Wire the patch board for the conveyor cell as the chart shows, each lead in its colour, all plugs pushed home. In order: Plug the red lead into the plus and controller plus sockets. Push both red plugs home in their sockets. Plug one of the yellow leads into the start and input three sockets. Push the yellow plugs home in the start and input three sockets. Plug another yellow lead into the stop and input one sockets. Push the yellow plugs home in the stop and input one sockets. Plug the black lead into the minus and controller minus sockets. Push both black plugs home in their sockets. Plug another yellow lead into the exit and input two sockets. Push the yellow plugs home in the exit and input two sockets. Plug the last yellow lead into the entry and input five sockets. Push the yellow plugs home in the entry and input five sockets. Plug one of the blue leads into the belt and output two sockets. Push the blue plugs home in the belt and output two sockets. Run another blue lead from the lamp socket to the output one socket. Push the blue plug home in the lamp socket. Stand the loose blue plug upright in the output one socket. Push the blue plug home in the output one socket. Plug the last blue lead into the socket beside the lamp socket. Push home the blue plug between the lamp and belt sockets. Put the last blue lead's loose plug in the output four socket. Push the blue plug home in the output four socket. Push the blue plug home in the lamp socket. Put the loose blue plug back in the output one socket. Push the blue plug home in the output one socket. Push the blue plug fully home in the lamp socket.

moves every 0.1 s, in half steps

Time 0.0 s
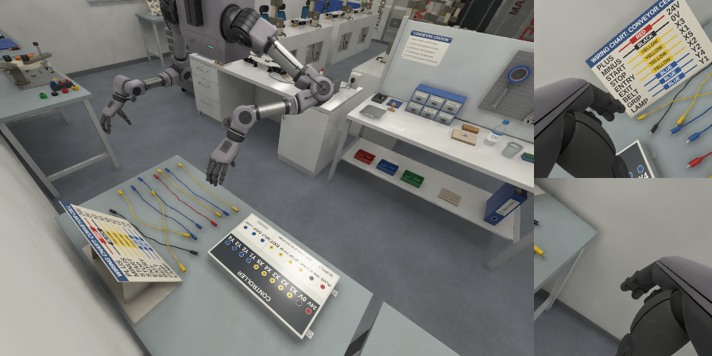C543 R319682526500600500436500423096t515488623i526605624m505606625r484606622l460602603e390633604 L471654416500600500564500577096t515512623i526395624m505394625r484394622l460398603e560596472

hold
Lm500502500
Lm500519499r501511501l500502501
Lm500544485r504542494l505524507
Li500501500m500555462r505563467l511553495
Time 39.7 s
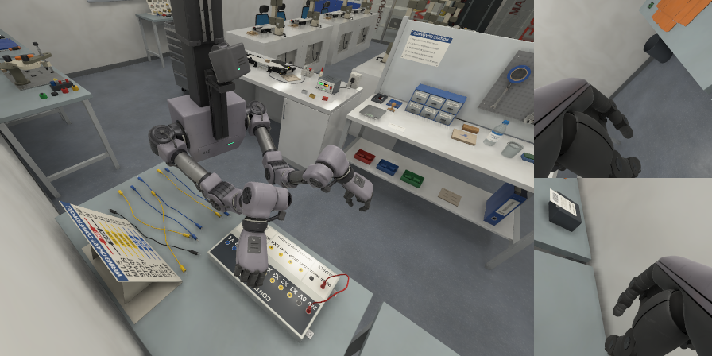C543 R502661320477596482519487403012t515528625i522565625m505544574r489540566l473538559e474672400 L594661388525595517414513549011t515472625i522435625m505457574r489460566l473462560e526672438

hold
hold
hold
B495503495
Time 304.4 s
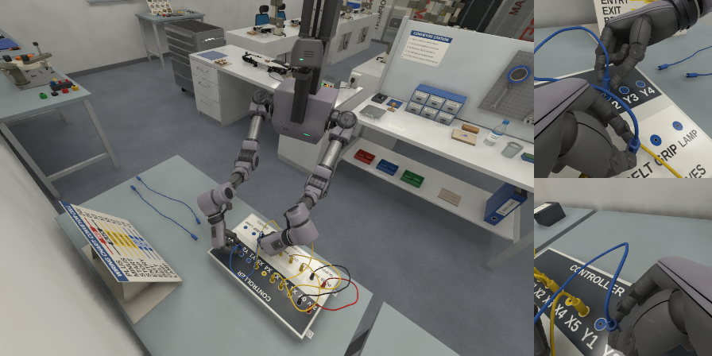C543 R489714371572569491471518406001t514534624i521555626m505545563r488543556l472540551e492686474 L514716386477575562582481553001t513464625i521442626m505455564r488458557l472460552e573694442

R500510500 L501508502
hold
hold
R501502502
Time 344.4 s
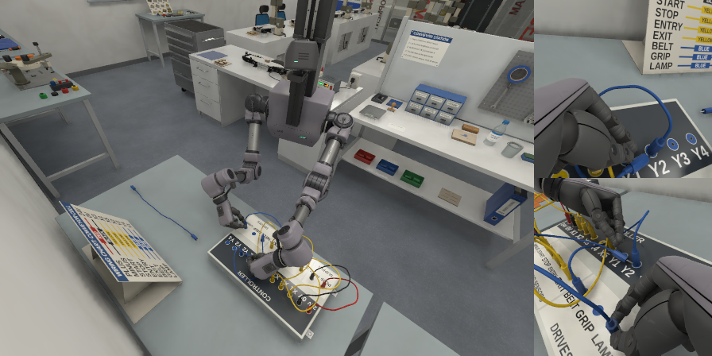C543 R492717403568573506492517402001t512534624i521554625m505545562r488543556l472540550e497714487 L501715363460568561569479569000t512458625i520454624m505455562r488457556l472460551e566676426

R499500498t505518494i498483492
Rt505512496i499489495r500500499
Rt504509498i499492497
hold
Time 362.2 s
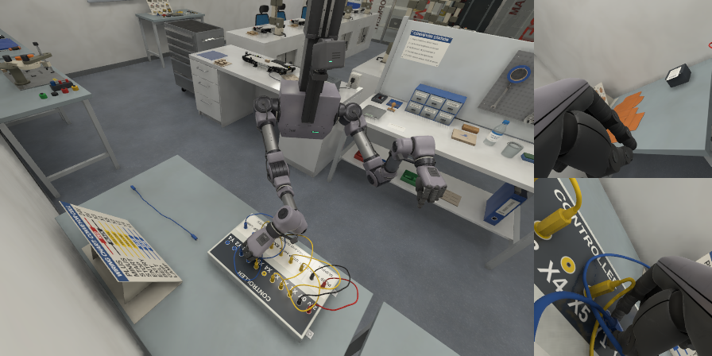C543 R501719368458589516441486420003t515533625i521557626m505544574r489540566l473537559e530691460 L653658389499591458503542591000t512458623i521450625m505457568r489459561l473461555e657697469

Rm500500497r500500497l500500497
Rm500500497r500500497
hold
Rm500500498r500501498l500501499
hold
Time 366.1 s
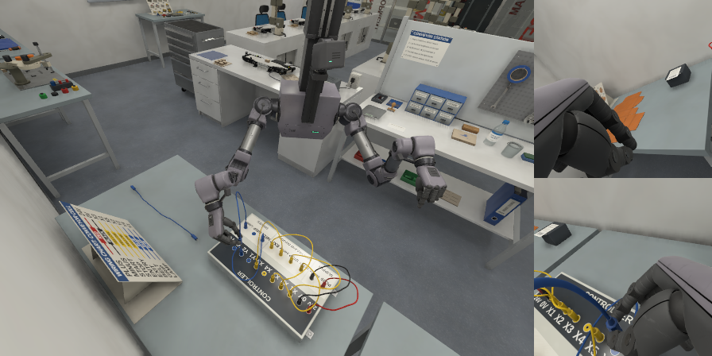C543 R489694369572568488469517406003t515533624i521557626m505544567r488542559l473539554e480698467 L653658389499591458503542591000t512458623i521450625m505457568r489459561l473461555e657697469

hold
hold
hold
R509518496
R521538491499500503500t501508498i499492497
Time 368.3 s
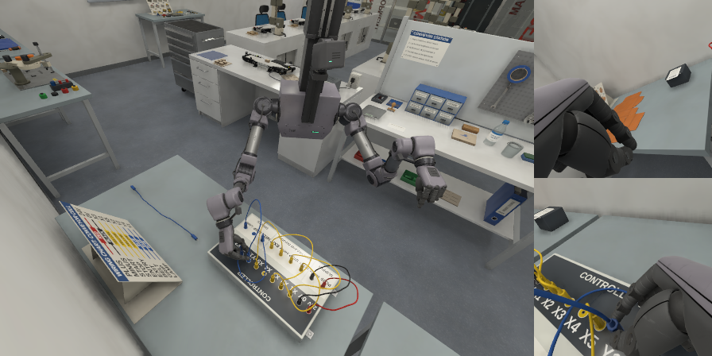C543 R497714365571569488469516406001t513534624i521556626m505545563r488543556l472540551e489704470 L653658389499591458503542591000t512458623i521450625m505457568r489459561l473461555e657697469

R503502501508500497500
R502502499508502497500
R502502499505502497500
R501504502
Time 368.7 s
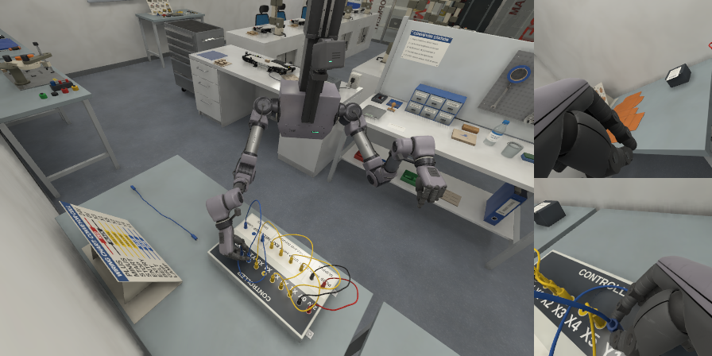C543 R497714365572569491469521407001t513534624i521556626m505545563r488543556l472540551e490703468 L653658389499591458503542591000t512458623i521450625m505457568r489459561l473461555e657697469

R501506502
R501508502
R500508500
R500508500
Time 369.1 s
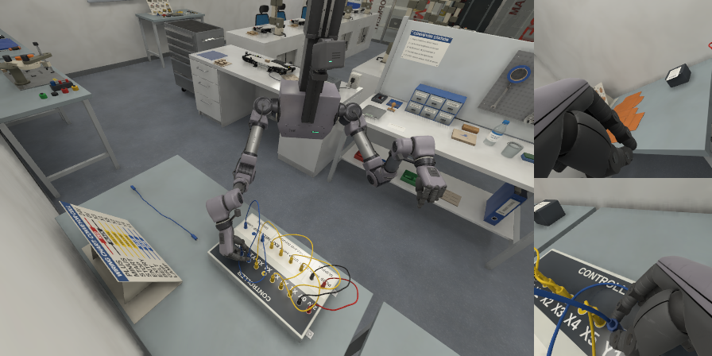C543 R498716365572568491469521407001t513534624i521556626m505545563r488543556l472540551e490703468 L653658389499591458503542591000t512458623i521450625m505457568r489459561l473461555e657697469

R501506502
Rt503514496i499486495
R501504502t504516495i499485494
Rt504517495i499483493
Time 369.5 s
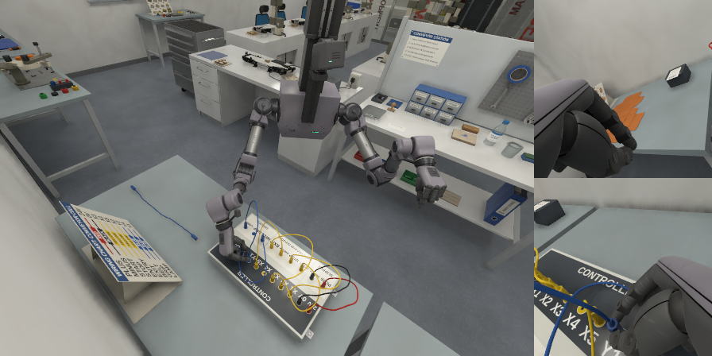C543 R497716365572568491469521407001t513534624i521556626m505545563r488543556l472540551e490703469 L653658389499591458503542591000t512458623i521450625m505457568r489459561l473461555e657697469

Rt504520493i498480491
R501506502t504521492i498479490
R502508499t504522492
R503510501i498479490
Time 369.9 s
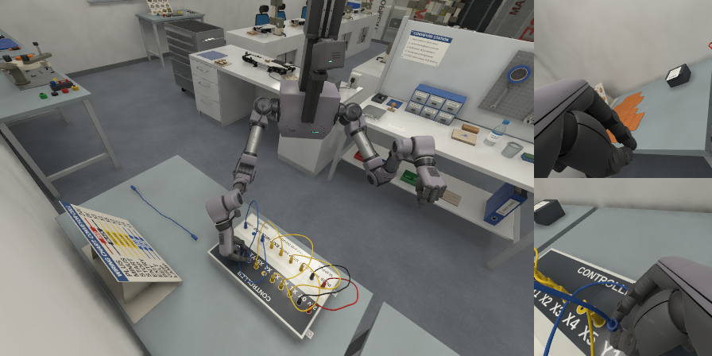C543 R497716365573568491469521407000t513535624i521555626m505545563r488543556l472540551e490703468 L653658389499591458503542591000t512458623i521450625m505457568r489459561l473461555e657697469

R501512502
R502512503
R502512503
R503510501
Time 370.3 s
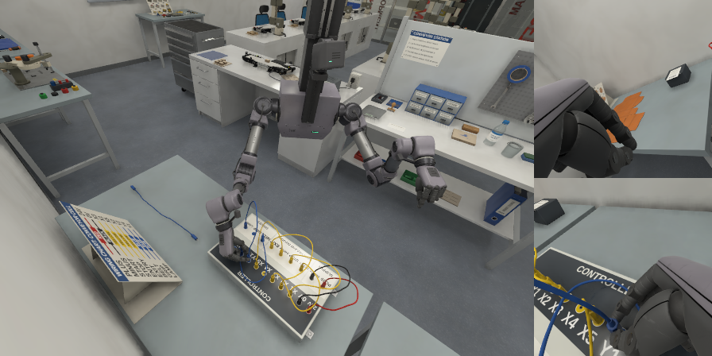C543 R497717365572568491469521407000t512535624i521555626m505545563r488543556l472540551e490703469 L653658389499591458503542591000t512458623i521450625m505457568r489459561l473461555e657697469

R501510502
R502510503
hold
R503506501
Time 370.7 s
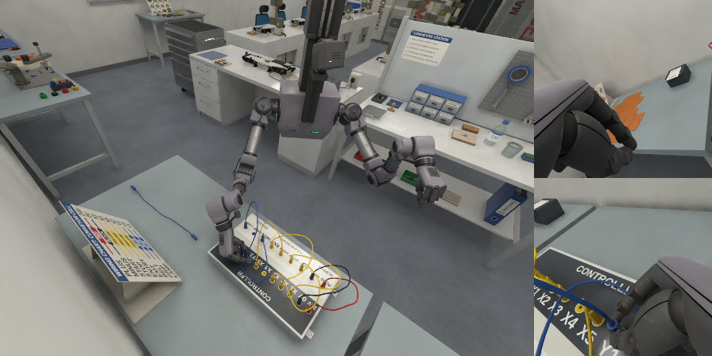C543 R497717365572568491469521407000t513535624i521555626m505545563r488543556l472540551e490703469 L653658389499591458503542591000t512458623i521450625m505457568r489459561l473461555e657697469

R503504501
hold
hold
hold
Rt504515495i499486494m500500503r500499502l500500501
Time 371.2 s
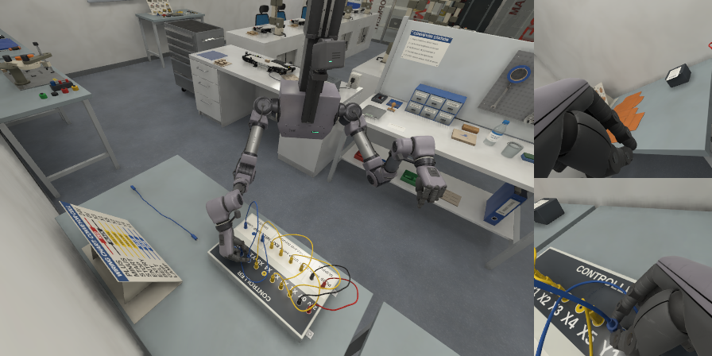C543 R497717365572568491469521407000t512535624i521555626m505545563r488543556l472540551e490703469 L653658389499591458503542591000t512458623i521450625m505457568r489459561l473461555e657697469

Rt503504499i500498498m500500506r500498506l500499504
Rt503496500i501507500m500497509r500498508l500500506
Rt502495500i501508500m500498509r500500506l501498506
Rt501494500i501507500m500500508r500500505l500499504
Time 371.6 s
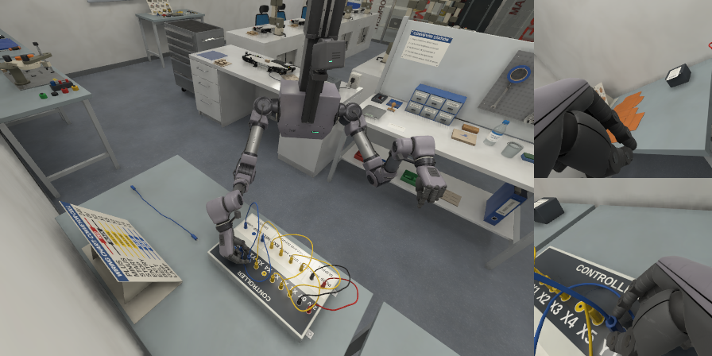C543 R498718365572568491469521407007t515531624i522562626m505542572r489541564l473538558e490703469 L653658389499591458503542591000t512458623i521450625m505457568r489459561l473461555e657697469

Rt500496500i500503500m500502506l500499503
Rt500499500m500502504
hold
R500498500t500501500m500500501
hold
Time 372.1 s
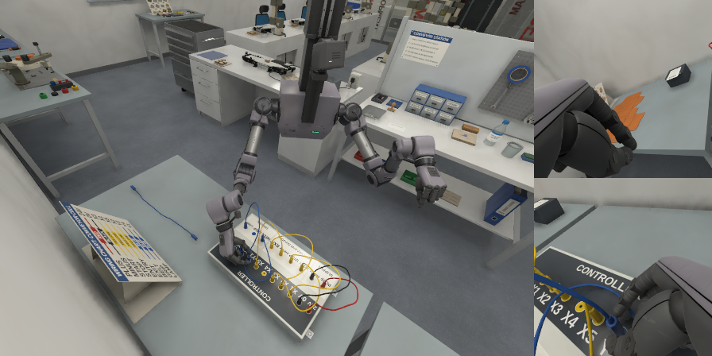C543 R498718365572568491469521407011t515529624i522564626m505544577r489541566l473538560e490703469 L653658389499591458503542591000t512458623i521450625m505457568r489459561l473461555e657697469

R500494500m500499499
R501492502
R501492502m500499498
hold
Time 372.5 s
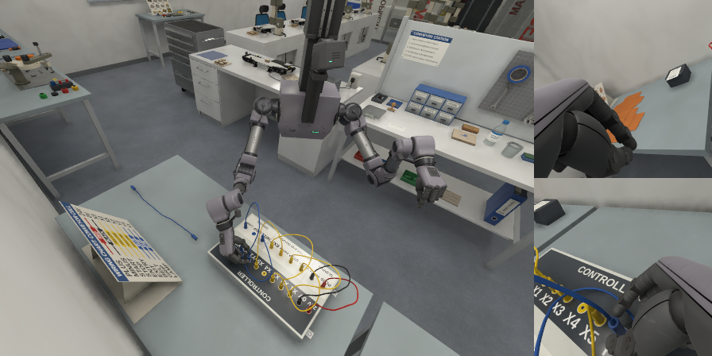C543 R498716365572568491469521407010t515529624i522564626m505544576r489541566l473538560e490703469 L653658389499591458503542591000t512458623i521450625m505457568r489459561l473461555e657697469

Rm500500498
Rm500500498
R500498500
R501488497
R501478497t500501500i500498500
R501482497t500505500i500495500
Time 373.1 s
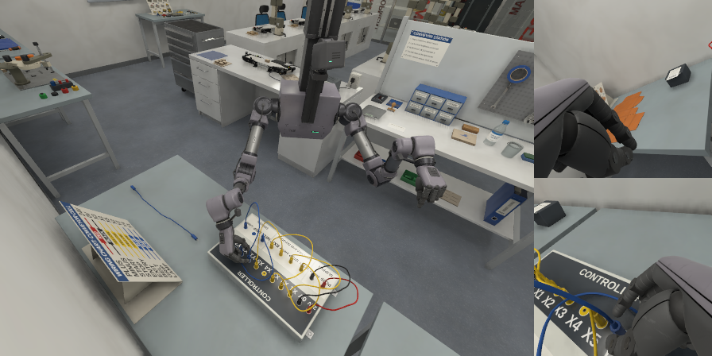C543 R498715365573568491469521407010t515529624i522564626m505544574r489541566l473538560e490702468 L653658389499591458503542591000t512458623i521450625m505457568r489459561l473461555e657697469

hold
Rt500504500i500495500
Rt500504500i500495500
Rt500504500i500495500
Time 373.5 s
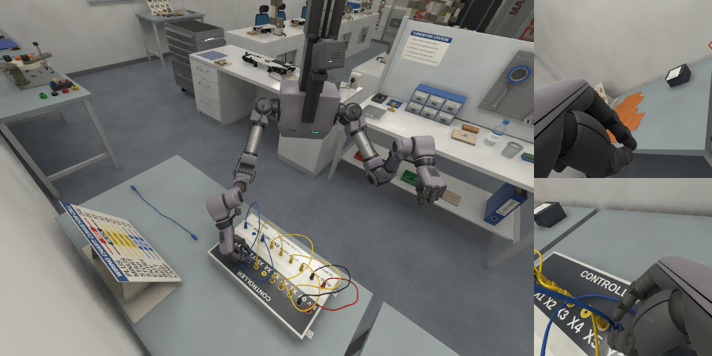C543 R498713365572568491469521407002t515534624i521558626m505544574r489541566l473538560e490702468 L653658389499591458503542591000t512458623i521450625m505457568r489459561l473461555e657697469

Rt500504500i500494500
Rt500504500i500494500
Rt500503499i500496498
Rt500510497i499490496m500500498r500500498l500500498
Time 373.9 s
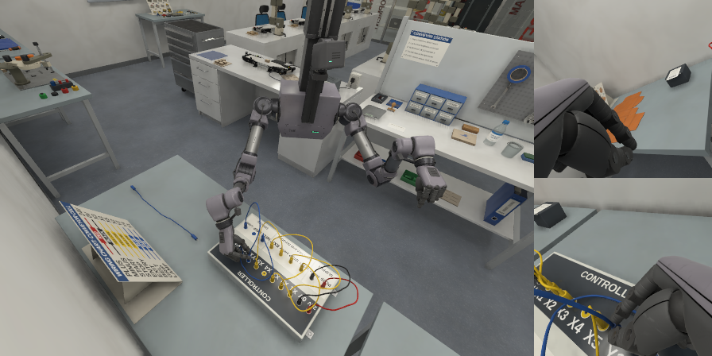C543 R498713365572568491469521407000t515536625i521554626m505544574r489541566l473538560e490702468 L653658389499591458503542591000t512458623i521450625m505457568r489459561l473461555e657697469

Rt502516494i499484493m500500497r500500497
Rt502517494i499483493m500500497l500500497
Rm500500497r500500497
R499506503m500500497r500500497l500500498
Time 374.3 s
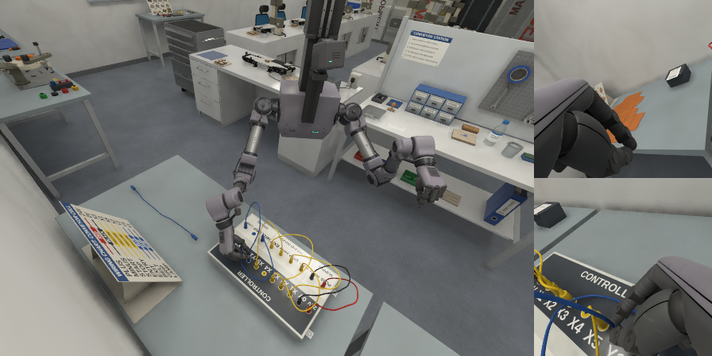C543 R498713365573568491469521407000t514538624i521552626m505544570r489541563l473538557e490702468 L653658389499591458503542591000t512458623i521450625m505457568r489459561l473461555e657697469

R501512504m500500497l500500498
R500516507m500500497r500500497l500500498
R500520507
R501522509m500500497r500501497l500501498
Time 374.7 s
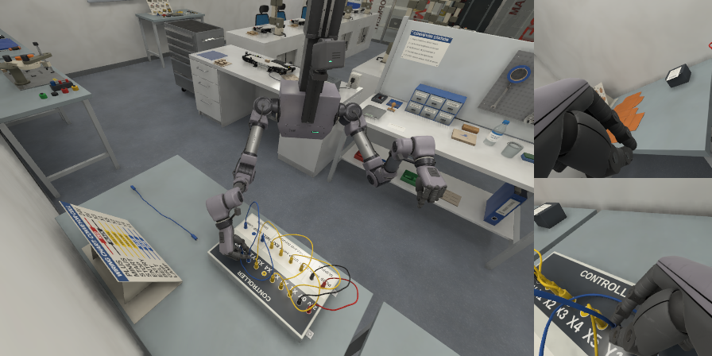C543 R498714365573568490469520407000t514537624i521552626m505544567r489541560l473538555e490703469 L653658389499591458503542591000t512458623i521450625m505457568r489459561l473461555e657697469

R503522508
R503522508
R504520507m500501498r500501498l500501498
R502516503
